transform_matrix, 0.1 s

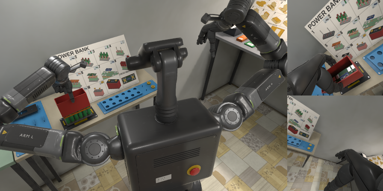R 360 -298 339, 0 0 -100, 100 0 0, 96, tips 15 -12 123, 21 106 124, 4 106 125, -13 107 122, -28 104 102. L 438 329 145, -15 -4 -99, -94 -31 16, 57, tips 15 -9 124, 24 -82 125, 6 -82 125, -10 -42 56, -22 -42 51. Base. Camera -308 160 761, 71 -18 -67, -27 -96 -2
right matrix: -0.001 1.000 -0.001 0.360 1.000 0.001 0.002 -0.298 0.002 -0.001 -1.000 0.339; gripper: 0.096; thumb: 0.015 -0.012 0.123; index: 0.021 0.106 0.124; middle: 0.004 0.106 0.125; ring: -0.013 0.107 0.122; little: -0.028 0.104 0.102
left matrix: 0.310 -0.938 -0.153 0.438 -0.951 -0.307 -0.042 0.329 -0.008 0.158 -0.987 0.145; gripper: 0.057; thumb: 0.015 -0.009 0.124; index: 0.024 -0.082 0.125; middle: 0.006 -0.082 0.125; ring: -0.010 -0.042 0.056; little: -0.022 -0.042 0.051
base: 0.000 0.000 0.000

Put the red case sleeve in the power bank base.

right matrix: -0.001 1.000 -0.001 0.360 1.000 0.001 0.001 -0.298 0.001 -0.001 -1.000 0.339
left matrix: 0.309 -0.939 -0.153 0.435 -0.951 -0.306 -0.041 0.328 -0.008 0.158 -0.987 0.144; gripper: 0.042; thumb: 0.016 -0.022 0.123; index: 0.023 -0.074 0.125; middle: 0.006 -0.076 0.124; ring: -0.011 -0.041 0.057; little: -0.021 -0.041 0.052
